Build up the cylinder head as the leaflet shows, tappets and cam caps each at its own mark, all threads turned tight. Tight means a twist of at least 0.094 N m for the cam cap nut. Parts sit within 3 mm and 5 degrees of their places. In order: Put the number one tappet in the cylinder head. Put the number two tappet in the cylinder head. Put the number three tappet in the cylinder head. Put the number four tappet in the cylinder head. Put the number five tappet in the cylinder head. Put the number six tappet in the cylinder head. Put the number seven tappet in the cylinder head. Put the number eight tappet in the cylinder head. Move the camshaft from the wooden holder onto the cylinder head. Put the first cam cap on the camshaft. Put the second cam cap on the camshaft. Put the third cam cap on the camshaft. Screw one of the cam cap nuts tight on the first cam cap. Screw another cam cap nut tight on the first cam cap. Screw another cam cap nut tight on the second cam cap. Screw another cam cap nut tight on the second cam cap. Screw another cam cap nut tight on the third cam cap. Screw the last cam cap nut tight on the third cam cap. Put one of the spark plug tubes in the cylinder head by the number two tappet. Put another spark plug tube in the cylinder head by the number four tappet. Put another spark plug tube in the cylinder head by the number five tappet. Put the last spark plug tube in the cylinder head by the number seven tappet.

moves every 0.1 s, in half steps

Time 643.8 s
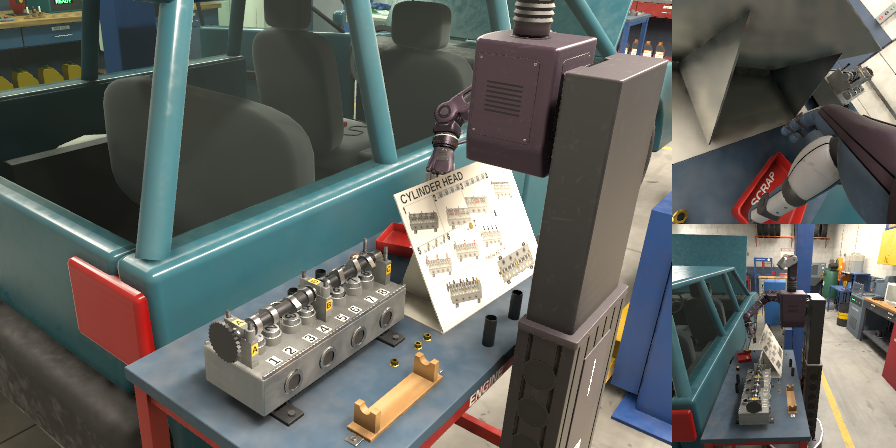C524 R571651637498600501475500403078t512494604i520584605m505585605r492534555l482533550e624566649

R500522498e508530498
hold
hold
hold
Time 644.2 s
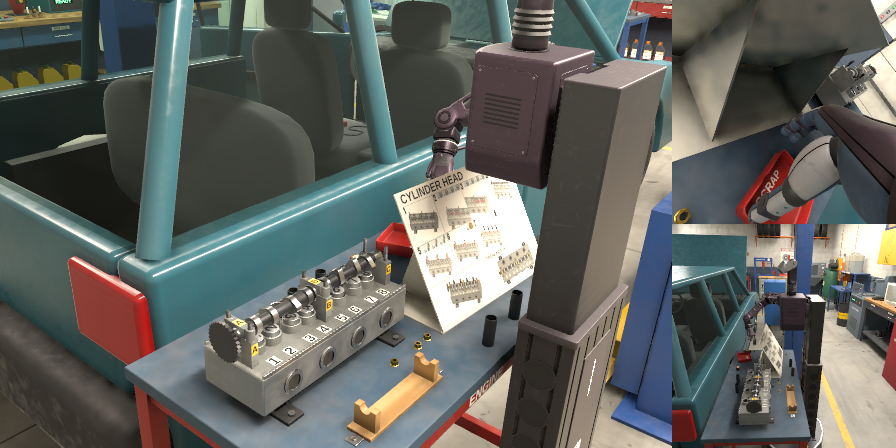C524 R571654637498600501475500403078t512494604i520584605m505585605r492534555l482533550e625570649

hold
hold
R494512516500508500500t500509500i500490500m500492500
R487526538500518500500t500512500i500487500m500488500
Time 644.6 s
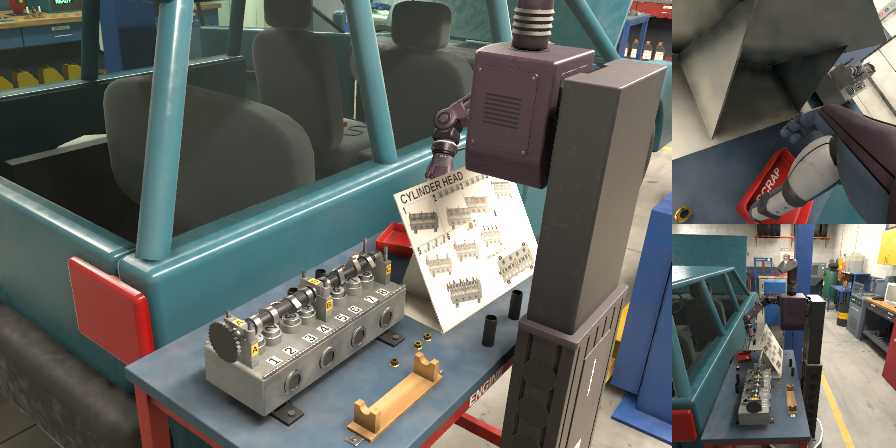C524 R570656639498600501473500404069t512499605i520579605m505581605r492534555l482533550e625570649

R481542560500528498500t500511500i500487500m500488500
R477550574500534498500t500510500i500487500m500488500
R475554580500538498500t500512500i500489500m500488500
R477554578500536500500t500511500i500495500m500490500
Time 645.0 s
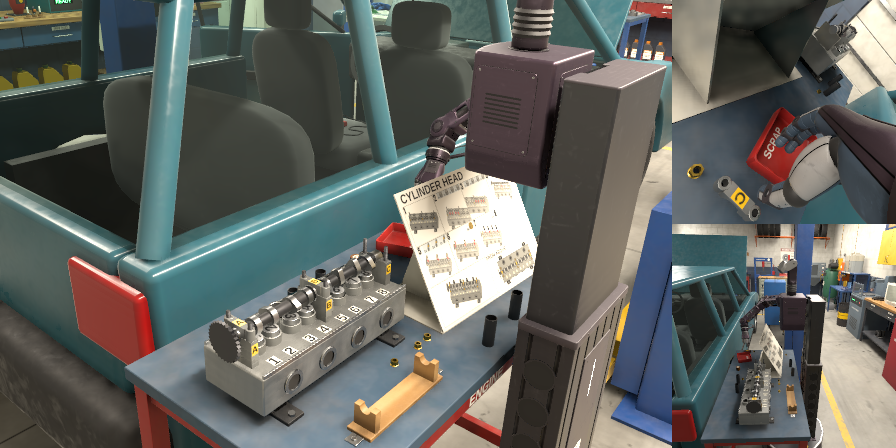C524 R566665653500600500452500412039t512512605i520563605m505565606r492534555l482533550e618577649

R481552562500528500500t500503500i500496500
R487546540500518500500t500503500m500497500
R494530518502510500500t500502499m500498499
Rt501505499i500498500m500497499r500500498l500501498
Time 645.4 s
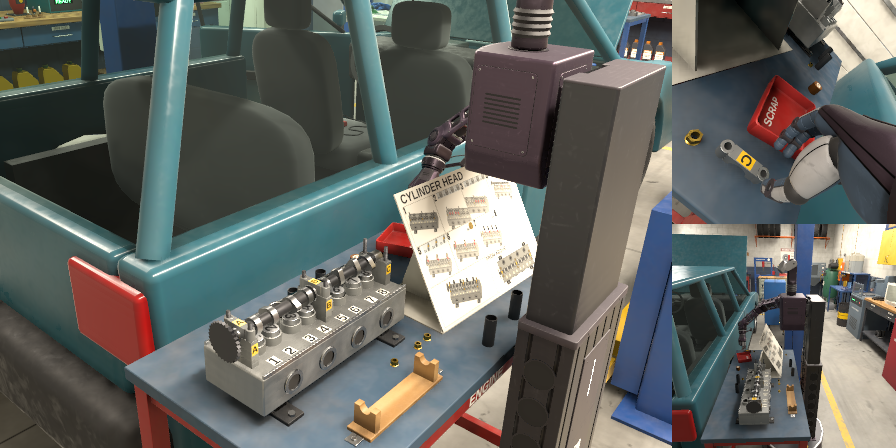C524 R564673660500600500442500418031t512517604i520561605m505560605r492534555l482533550e611585648

Rt500502500i500499500m500499500r500500501l501500500
Ri500501500m500501500r500500501
Ri500501500l500500501
R500510498m500501500
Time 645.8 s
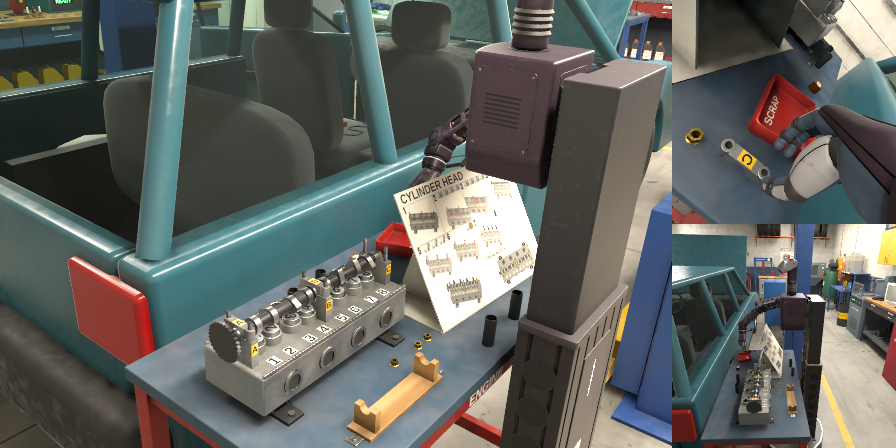C524 R564673660500600500442500418030t512518605i520561605m505560605r492534556l483533550e611585648

R500528500e488532492
R500542500e482544486
R500548498500500498500e476548482
R500536498e480538486
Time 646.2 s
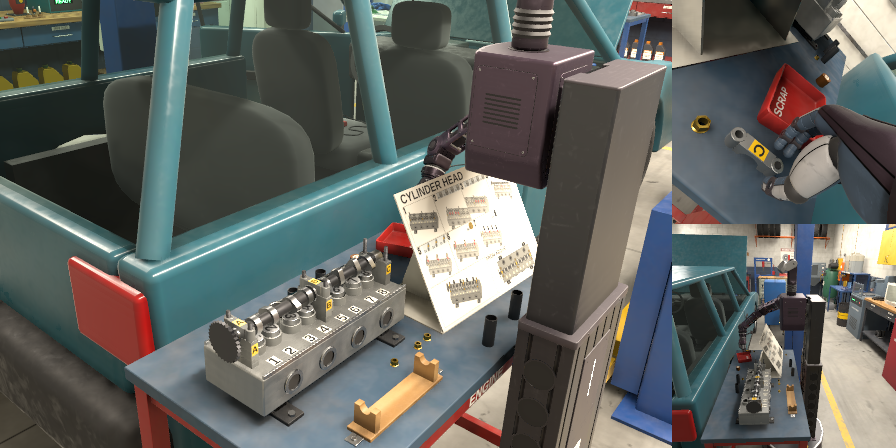C524 R564681660500600500442500418030t512518605i520561605m505561605r492534556l482533550e608591645

R500520496
hold
hold
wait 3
R498498500
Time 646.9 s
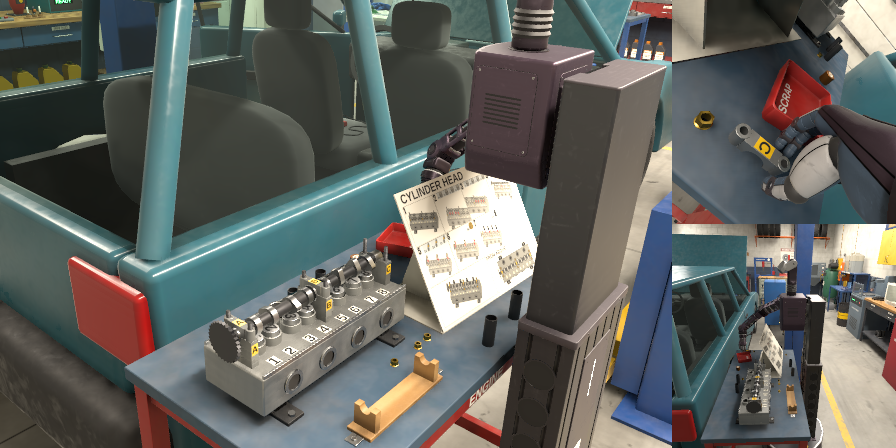C524 R564682660501600500442500418030t512518605i520561605m505561605r492534556l482533550e607594644

hold
hold
hold
Rt500506500i500495500m500495500
hold
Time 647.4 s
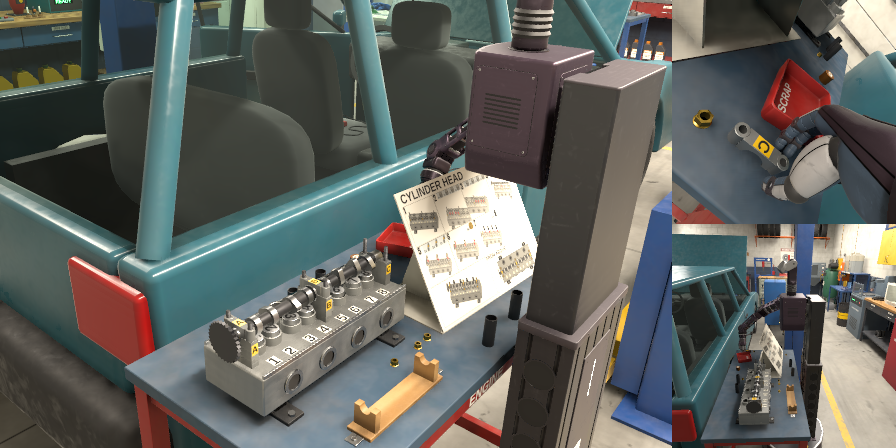C524 R564682660501600500442500418030t512518605i520561605m505561605r492534556l482533550e607594644

Ri500495500m500495500
Rt500505500i500495500m500495500
Rt500504500i500495500m500495500
Rt500505500i500495500m500495500
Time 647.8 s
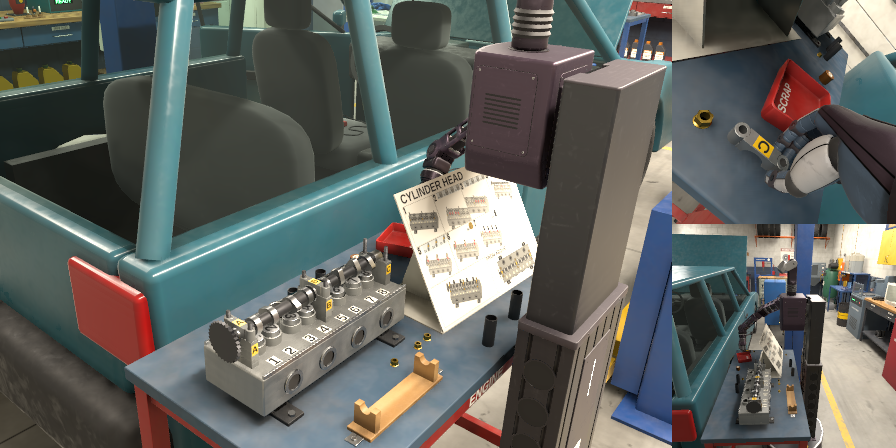C524 R564682660501600500442500418015t513526605i520553605m505553605r492534556l482533550e607594644

Rt500505500i500495500m500495500
Rt500500499i499500500m500495500
Rt500504498i499498499m500499499
R500500498t501510497i499496498m500498498r500500498l500500499
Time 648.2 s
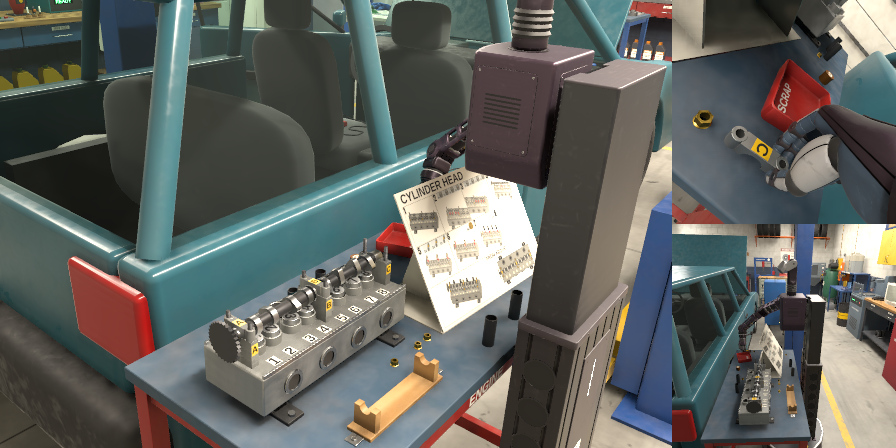C524 R564682660500600500442500418013t512526605i520552606m506550606r492534556l482533550e607594644

Rt502516496i499493498m499496498l501500498
Rt502515496m499494498r500500497
R500494498i499493498m499494497l501500498
R498470496t501511496r500500498l500500498
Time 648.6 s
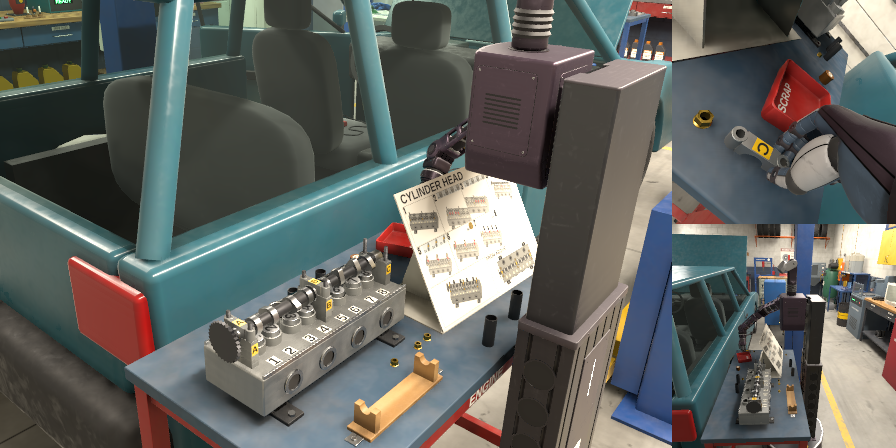C524 R564682660501600500442500418010t512529604i520551606m505550605r492534553l483533548e607594644

R496438496t501509497i499494498m500496498r500500498l500500498
R492408496r500500498l500500498
R488388496r500500498e544426521
R484380494t501511496m500496498r500500498l500500498e542426515
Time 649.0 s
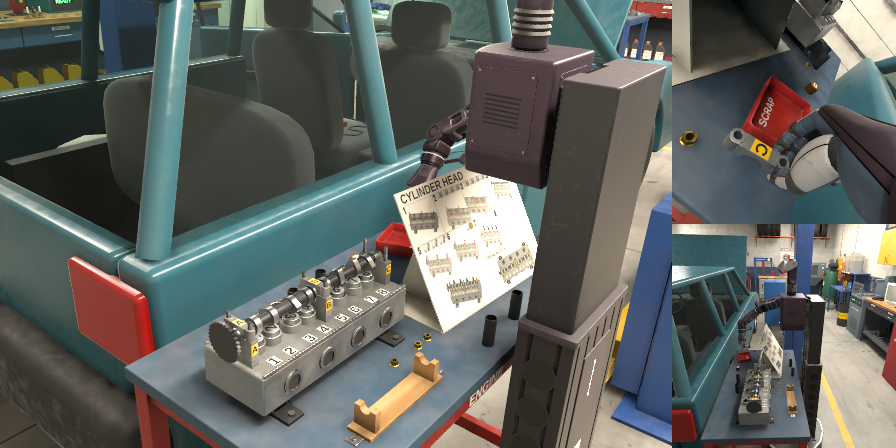C524 R562667660500600501442501418010t512528604i520551605m505550605r492533551l482533546e614584648

R482376494t501512496i499494498m500495498r500500498e536430511
R482378494t502514496i499493498m500494498l500501498e530442506
R482380494t502513496r500501498e528448502
R480380494e520454502
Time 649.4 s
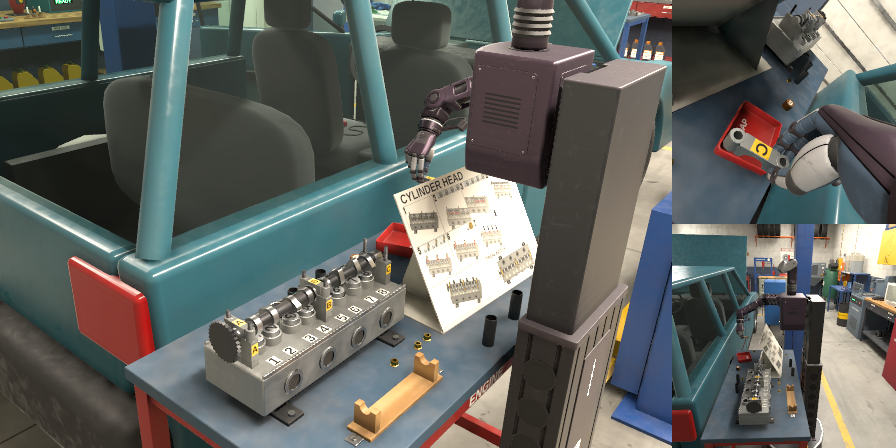C524 R559644660500600501442501418010t512529604i520551606m505550605r492534548l482534544e621571649

R480378494l500501499e514456502
R480378494e512456500
R480380494r499501500
R480380494
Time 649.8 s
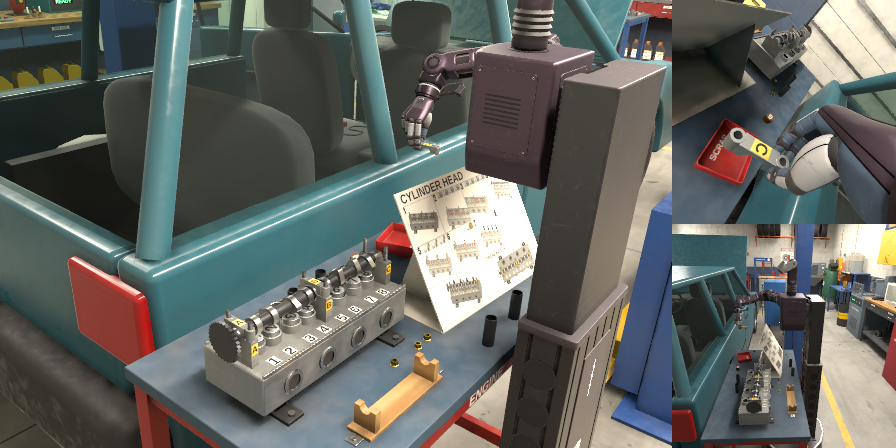C524 R555621659500600501442501418010t512528604i520551606m505550605r492534547l482535543e623563649

R482382494
R484400494e494466500
R488424494i499492497r500501499e492464500
R492456496e494476500
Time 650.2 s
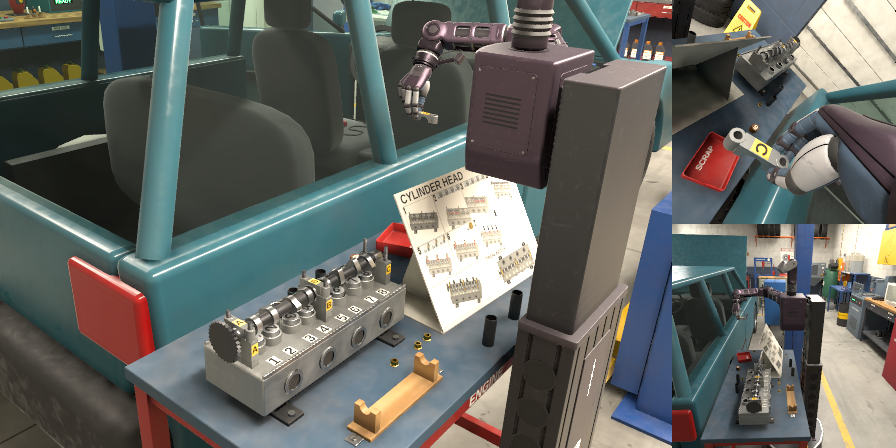C524 R553602658501600501442501418010t512528604i520551606m505550605r491535547l482535543e622556650

Re496488500
hold
Rt501509497i499495498m500496498
hold
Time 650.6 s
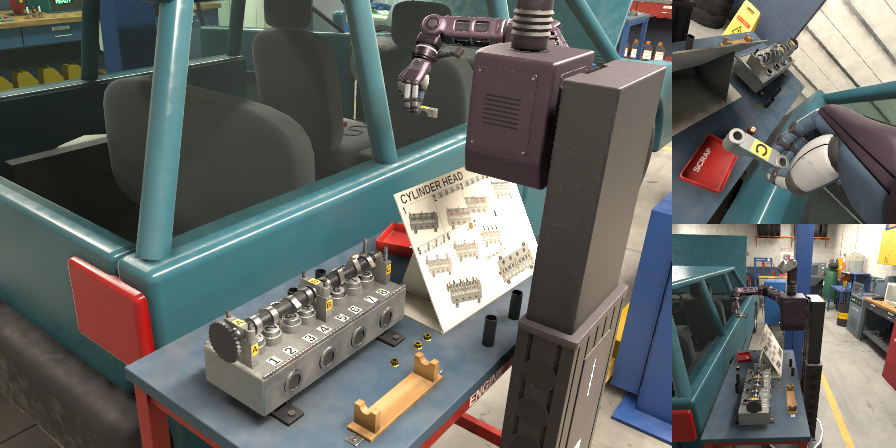C524 R552600658501600500442501418010t512528604i520551605m505550605r491536547l482535543e622555649

hold
hold
R500500496
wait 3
B499502500
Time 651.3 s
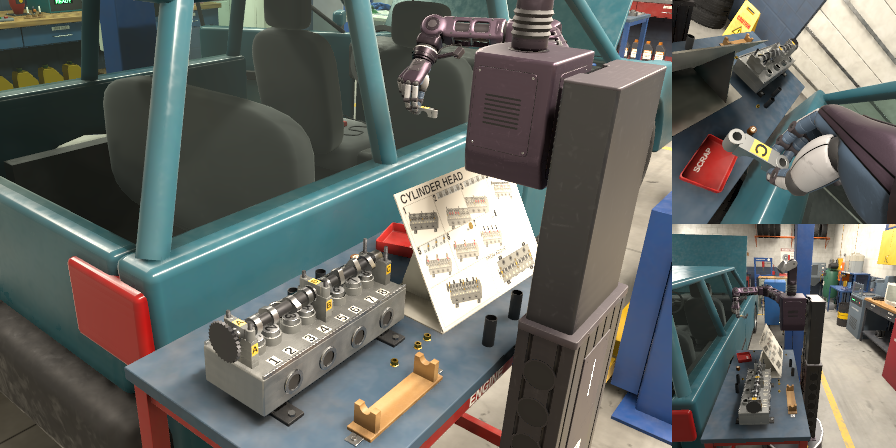C524 R552600658501600500442501418010t512528604i520551605m506550605r491536547l482535543e622555649

B495506500
B490513500
B485520501
B480526501
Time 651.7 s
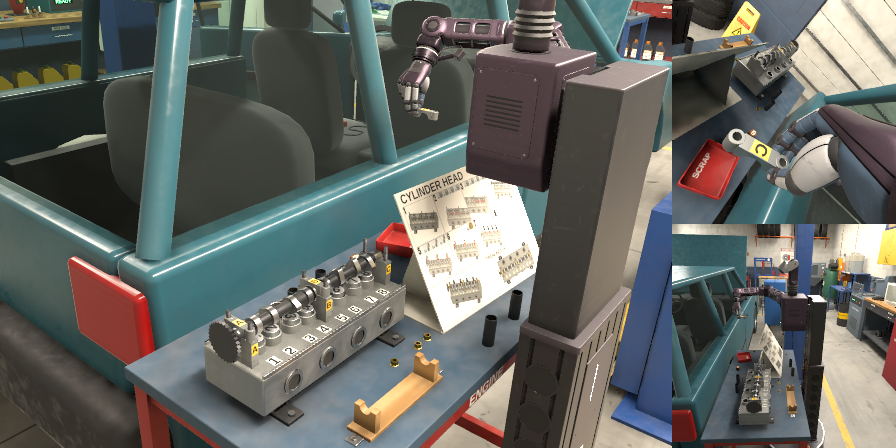C524 R552600653501600500442500418010t512528604i520551605m506550605r491536547l482535543e622555644

B475532501
R500498496 B470539501
Rt502510497 B467544501
B463548501
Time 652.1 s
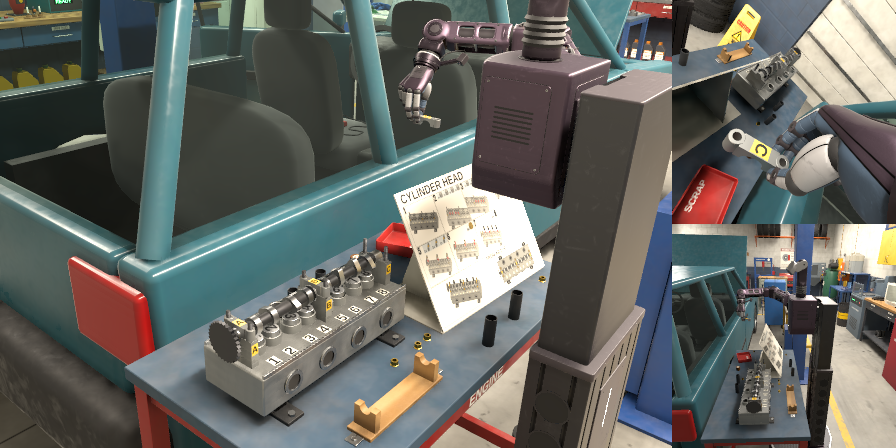C524 R550600633501600500443500418010t512528604i520551605m506550605r491536547l482535543e620555625

B460552501
B458554502
B457556502
B455558501
